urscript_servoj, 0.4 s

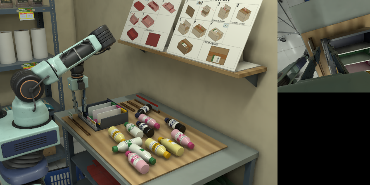R joints 3 65 67 108 -71 62 5, 370 333 68, 1 1 -100, 100 0 1, 30. Torso joints 436. Base. Camera -231 -1136 726, 53 78 -34, 83 -56 -1
servoj([0.0519, 1.1331, 1.1708, 1.8864, -1.2431, 1.0791, 0.0937])
rq_move(200)
set_torso([0.436])
set_base([0.000, 0.000, 0.0000])

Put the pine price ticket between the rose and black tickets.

servoj([0.0004, 1.0891, 1.2239, 1.9370, -1.1975, 1.1086, 0.1900])
set_base([0.000, 0.000, 0.0001])
